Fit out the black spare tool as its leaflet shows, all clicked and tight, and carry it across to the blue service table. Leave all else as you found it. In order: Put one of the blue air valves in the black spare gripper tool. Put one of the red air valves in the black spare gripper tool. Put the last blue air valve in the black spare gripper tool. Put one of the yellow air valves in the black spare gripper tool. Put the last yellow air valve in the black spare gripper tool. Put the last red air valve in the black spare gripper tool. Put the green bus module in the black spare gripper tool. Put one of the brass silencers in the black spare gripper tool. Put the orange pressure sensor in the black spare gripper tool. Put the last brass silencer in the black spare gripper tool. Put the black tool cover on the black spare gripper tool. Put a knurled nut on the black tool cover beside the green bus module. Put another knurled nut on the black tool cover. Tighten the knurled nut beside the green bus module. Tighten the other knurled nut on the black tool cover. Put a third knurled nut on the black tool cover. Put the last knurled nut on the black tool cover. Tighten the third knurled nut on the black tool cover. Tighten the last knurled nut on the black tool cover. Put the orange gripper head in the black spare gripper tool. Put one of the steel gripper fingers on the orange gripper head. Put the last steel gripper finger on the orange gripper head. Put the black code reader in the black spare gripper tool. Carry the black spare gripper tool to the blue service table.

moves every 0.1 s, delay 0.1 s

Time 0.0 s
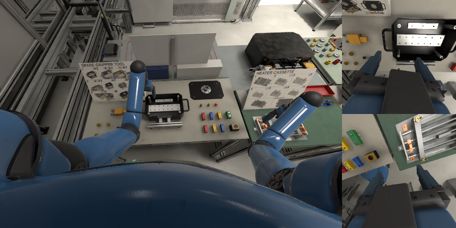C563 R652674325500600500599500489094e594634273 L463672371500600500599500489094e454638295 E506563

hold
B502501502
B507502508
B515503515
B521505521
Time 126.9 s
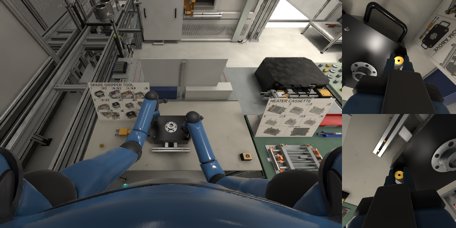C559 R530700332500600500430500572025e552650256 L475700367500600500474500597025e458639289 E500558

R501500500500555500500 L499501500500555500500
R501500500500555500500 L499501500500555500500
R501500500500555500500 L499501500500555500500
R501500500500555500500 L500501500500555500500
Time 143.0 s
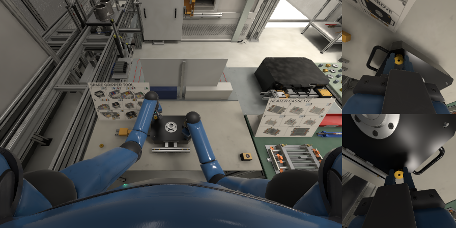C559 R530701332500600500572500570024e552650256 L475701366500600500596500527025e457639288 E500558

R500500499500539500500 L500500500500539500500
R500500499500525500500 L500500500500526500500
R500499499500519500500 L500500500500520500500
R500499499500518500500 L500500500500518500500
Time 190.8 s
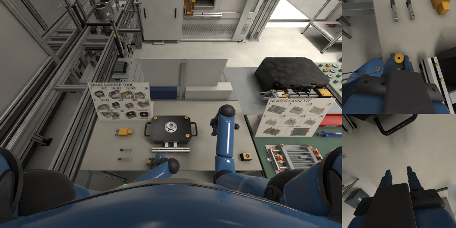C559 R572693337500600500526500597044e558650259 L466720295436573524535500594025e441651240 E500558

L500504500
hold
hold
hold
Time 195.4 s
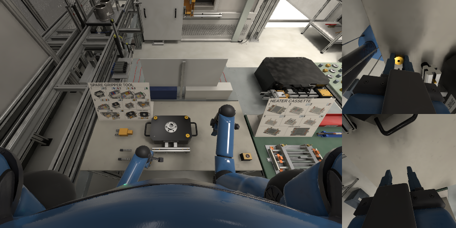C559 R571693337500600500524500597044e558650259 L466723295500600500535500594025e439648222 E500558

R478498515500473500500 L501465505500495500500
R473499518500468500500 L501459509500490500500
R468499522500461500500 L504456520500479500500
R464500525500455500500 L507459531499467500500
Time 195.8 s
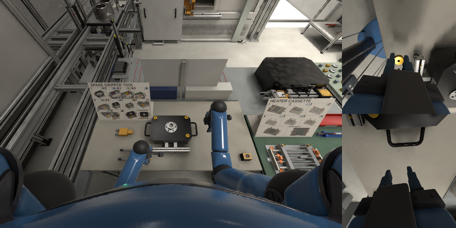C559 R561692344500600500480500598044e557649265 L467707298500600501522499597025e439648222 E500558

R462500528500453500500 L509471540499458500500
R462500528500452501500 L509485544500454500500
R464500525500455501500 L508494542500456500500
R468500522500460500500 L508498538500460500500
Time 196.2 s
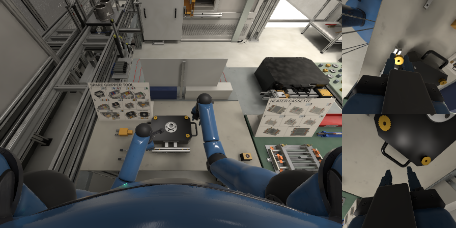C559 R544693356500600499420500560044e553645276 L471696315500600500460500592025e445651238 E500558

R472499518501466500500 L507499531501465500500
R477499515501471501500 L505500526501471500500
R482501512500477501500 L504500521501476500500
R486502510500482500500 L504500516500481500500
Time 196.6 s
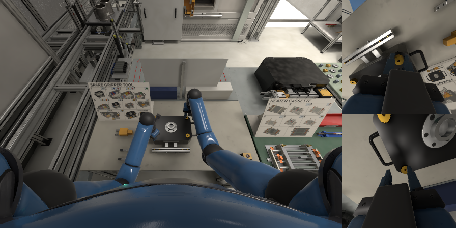C559 R533693364500600500401500515044e548641285 L474696329500600500421500561025e450651253 E500558

R492501506501490500500 L502501509500490500500
L501500503
hold
hold
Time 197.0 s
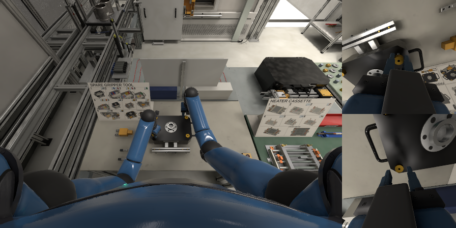C559 R530693366500600500400500502044e546639288 L475697332500600500413500550025e451650257 E500558

hold
hold
L500504500
L500507500
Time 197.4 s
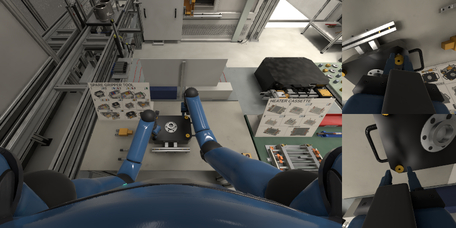C559 R530693366500600500400500502044e546639288 L475697332500600500414500550025e451650257 E500558

L500508500
L500507500
L500506499
L500504499
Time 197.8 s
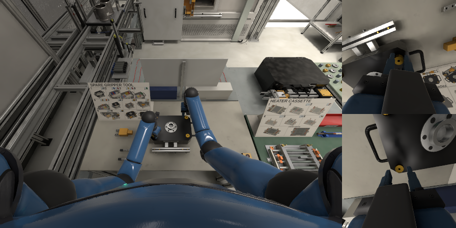C559 R530693366500600500400500502044e546639288 L475700332500600500414500550025e451650256 E500558

L499503500
hold
hold
hold
R499507500
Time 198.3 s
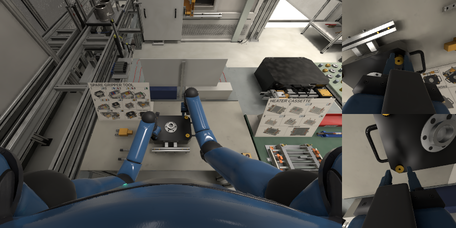C559 R530693366500600500400500502044e546639288 L475700333500600500414500550025e451650257 E500558

R499514500
R499516500
R499514501
R500508500
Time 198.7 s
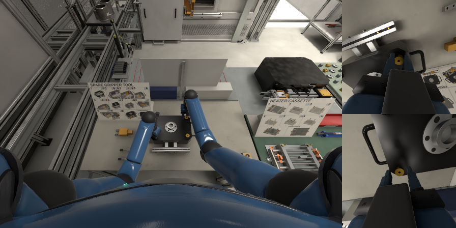C559 R530699366500600500400500502044e546639288 L475700333500600500414500550025e451650257 E500558

R500502501
hold
R499500500500500500468
hold
R500500500
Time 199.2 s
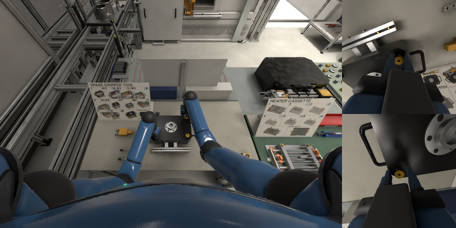C559 R530700366500600500400500502044e546639288 L475700333500600500414500550025e451650257 E500558

hold
hold
hold
hold
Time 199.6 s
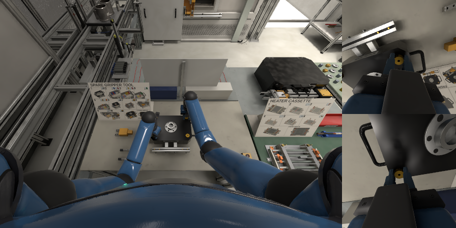C559 R530700366500600500400500502025e546639288 L475700333500600500414500550025e451650257 E500558

hold
R500500500499523500500 L499502500500522500500
R500501500499546500500 L499502500500546500500
R500501500500554500500 L499502500500554500500
R500501500500554500500 L499502500500555500500
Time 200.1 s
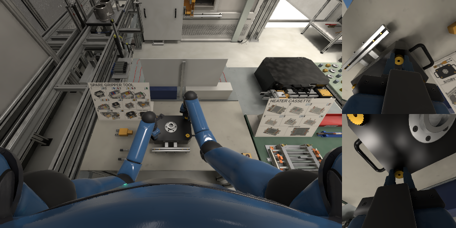C559 R530700366500600500416500554025e546639288 L475700333500600500452500588025e451650257 E500558

R501501500500554500500 L499501500500555500500
R501501500500555500500 L500501500500555500500
R501501500500555500500 L500501500500555500500
R501501500500554500500 L499501500500556500500
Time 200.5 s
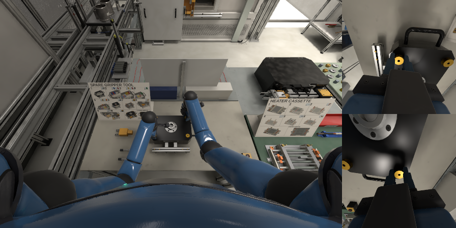C559 R530700366500600500474500596025e546639288 L475700333500600500522500598025e451650257 E500558

R501501500500554500500 L499501500500555500500
R501501500500555500500 L499501499500555500500
R501501499500555500500 L499501499500555500500
R501501499500554500500 L499501499500555500500
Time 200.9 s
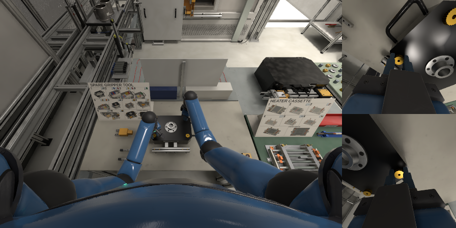C559 R530700366500600500553500585025e546639288 L475700333500600500587500549025e451650257 E500558

R501501499500555500500 L499501499500555500500
R501501499500555500500 L499501499500555500500
R501501499499554500500 L499501499500555500500
R501501499499554500500 L499501499500556500500
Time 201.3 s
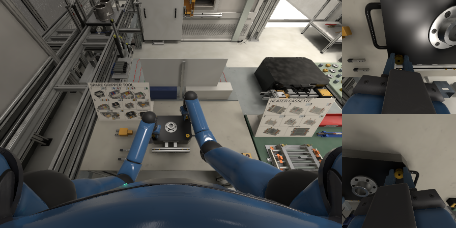C559 R530700366500600500598500517025e546639288 L475700333500600500595500469025e451650256 E500558

R500501499500555500500 L499501499500556500500
R500501499500555500500 L499501499500555500500
R500501499500554500500 L499501499500555500500
R500501499500554500500 L499501499500555500500
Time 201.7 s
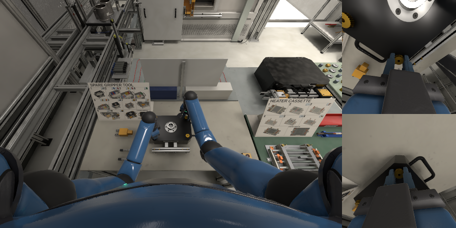C559 R530700366500600500579500439025e546639288 L475701333500600500541500409025e451650256 E500558

R500501499500555500500 L499501500500555501500
R500501499500555500500 L499501500500555501500
R499501499500554500500 L499501500500555500500
R499501499500554500500 L499501500500555500500
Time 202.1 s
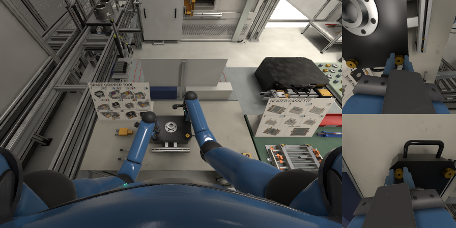C559 R530700366500600500498500400025e546639288 L475701333500600500450500413025e451650257 E500558

R499501499500555500500 L499501500500554500500
R499501500500555500500 L499501500500554500500
R499501500500554500500 L499501500500555500500
R500501500500550500510 L499501500500551500510
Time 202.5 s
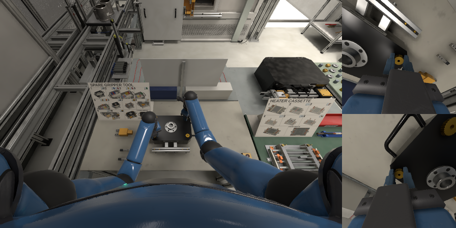C559 R530700366500600500432500427025e546639288 L475701333500600500405500468025e451650257 E500558

R500501500500532500500 L499501500500531500500
L499501500500511500500
hold
hold
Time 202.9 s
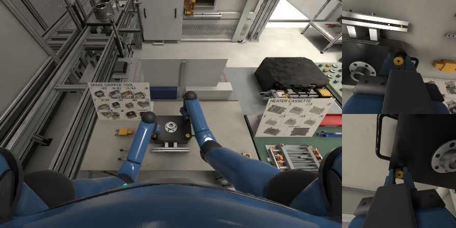C559 R530700366500600500409500458025e546639288 L474701332500600500400500507035e451650257 E500558

hold
hold
hold
hold
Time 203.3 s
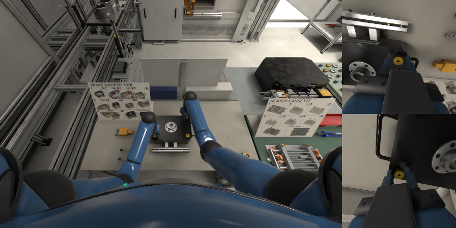C559 R530701366500600500409500458035e546639288 L474701332500600500400500507035e451650256 E500558

hold
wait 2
R500499500500477500500 L500500500500477500500
R500499500500454500500 L500500500500454500500
R500500500500446500500 L500499500500446500500
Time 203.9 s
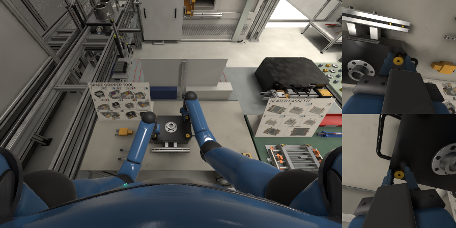C559 R530701366500600500416500446035e546639288 L475701332500600500400500493035e451650256 E500558

R500500500500446500500 L500499500500446500500
R500500500500446500500 L500499500500445500500
R500500500500446501500 L500500500500445500500
R500500499500445500500 L500500499500446500500
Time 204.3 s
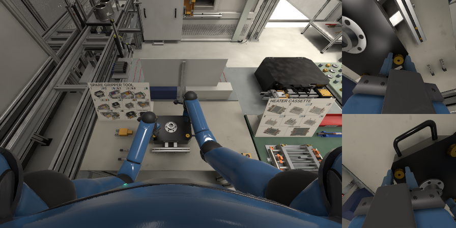C559 R530701366500600500483500401035e546639288 L474701332500600500438500421035e451650256 E500558

R500500499500445500500 L500500499500446500500
R500500500500446500500 L500499500500446500500
R500499500500446500500 L500499500500446500500
R500499500500446500500 L500500500500445500500
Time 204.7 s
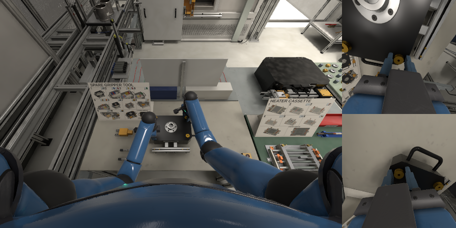C559 R530701366500600500562500421035e546639288 L474701332500600500516500401035e451650256 E500558

R500500500500446500500 L500500500500445500500
R500500500500445500500 L500500500500446500500
R500500500500445500500 L500500500500446500500
R500500499500446500500 L500500500500445500500
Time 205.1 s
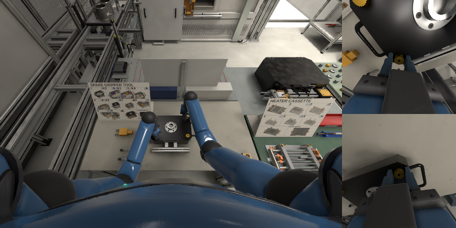C559 R530701366500600500600500493035e546639288 L474701332500600500584500446035e451650256 E500558

R500500500500446500500 L500500500500446500500
R500499500500445500500 L500500499500446500500
R500499500500445500500 L500499499500445500500
R500500500500446500500 L500499500500445500500
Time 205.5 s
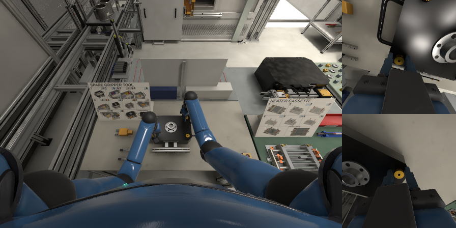C559 R530701366500600500572501569035e546639288 L474701332499600500597501525035e451650256 E500558

R500500500500446500500 L500500500500446500500
R500499500501446500500 L500500500501446500500
R500499500501445500500 L500500500501445500500
R500500499500445500500 L500500500500446499500
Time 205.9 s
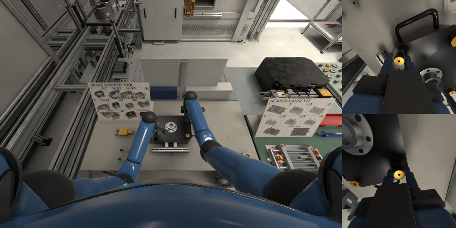C559 R530701366500600500498500600035e546639288 L474701332499600500546500589035e451650256 E500558

R500500499500446500500 L500500500500446499500
R500500500500446500500 L500499500500445500500
R500500500500446500500 L500499499500445500500
R500500500500445500500 L500500500500446500500
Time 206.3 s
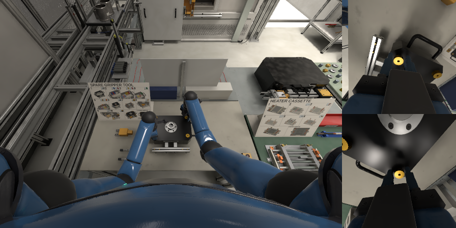C559 R530701366500600500425500566035e546639288 L474701333500600500466500594035e451650257 E500558

R500499500500449500500 L500500500500450500500
R500499500500469500500 L500500500500468500500
R500500500500489500500
hold
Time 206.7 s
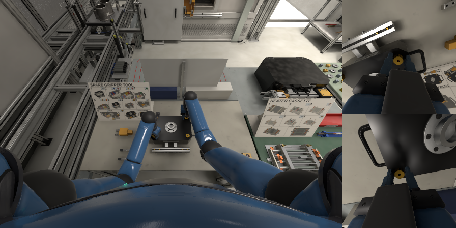C559 R530701366500600500400500504035e546639288 L474701333500600500414500551035e451650257 E500558

R500500500501500500477 L500499499500500501477
hold
L501500500
hold
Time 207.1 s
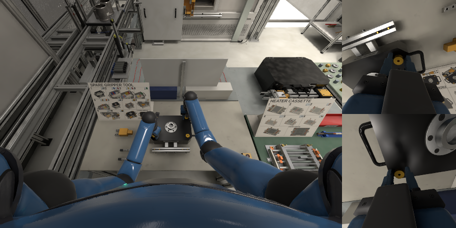C559 R530701366500600500400500502035e546639288 L474701332500600500413500550035e451650256 E500558

hold
hold
hold
hold
R500500499499523500500 L499500500500523500500
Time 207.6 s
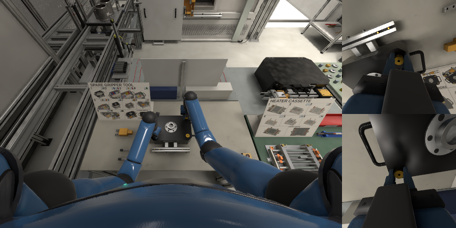C559 R530701366500600501400500502025e546639288 L475701332500600500413500550025e451650257 E500558

R500500499499547500500 L499500500500547500500
R500500499500554500500 L500500500500554500500
R500500499500554500500 L500500500500554500500
R500500500500555500500 L500500500500555499500
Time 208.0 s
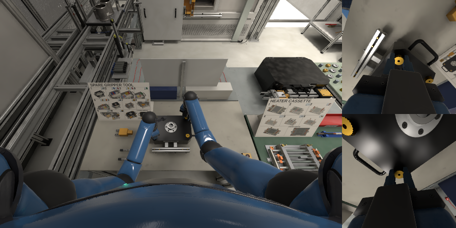C559 R530701366500600500422500563025e546639288 L475701332499600500462500592025e451650256 E500558

R500500500500555500500 L500500500500555500500
R500500500500554500500 L500500500500555500500
R500500500500554500500 L500500500499555500500
R500500500500555500500 L500500499500555500500
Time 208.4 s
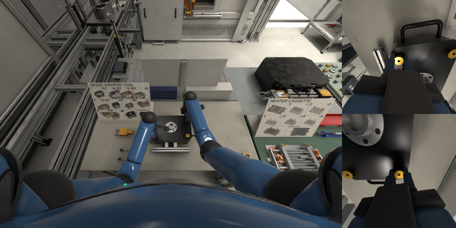C559 R530701366500600500494500600025e546639288 L475701333500600500543500590025e451650256 E500558

R500500500500555500500 L500500499500554500500
R500500500500555500500 L500500499499554500500
R500500500500554500500 L500500499499555500500
R500500500500554500500 L500500499500555501500
